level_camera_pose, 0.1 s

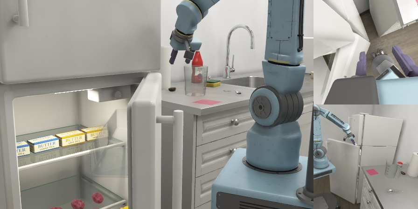R 59 96 1231, -27 85 46, 87 1 50, 56. Base. Camera 309, 0 20 98, 100 0 0
R515524558473585546587501550056 B500500500

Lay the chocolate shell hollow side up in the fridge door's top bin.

B511496429
